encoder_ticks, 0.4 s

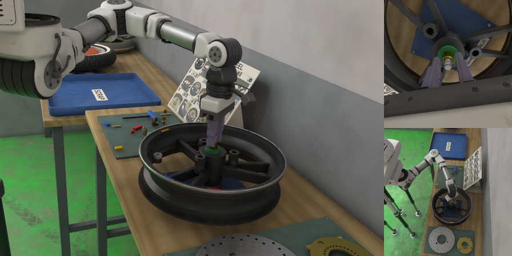R joints -54 102 90 119 79 84 -14, 660 -49 143, 0 0 -100, -78 -63 0, 29. Torso joints 649. Base. Camera 249 -801 541, 38 83 -40, 92 -38 8
1439,3210,3070,3405,2951,3006,1885,29,649,0,0,2048

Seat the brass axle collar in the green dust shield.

1436,3220,3052,3401,2933,3018,1889,29,649,0,0,2048
